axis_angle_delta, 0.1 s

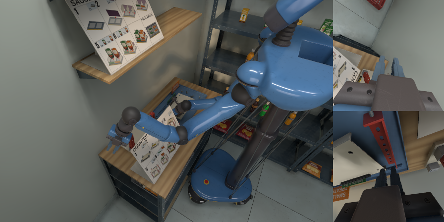R 534 93 896, 59 -9 -80, 20 98 4, 13. L 501 695 1230, 33 37 -87, 85 28 44, 20. Base. Camera 56 972 1984, 35 -59 -73, -85 -52 2

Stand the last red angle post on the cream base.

right position: 0.5 1.7 -0.9; rotation: -0.38 0.08 0.92 5.0
left position: 0.0 0.0 0.0
base: 0.0 0.0 0.0
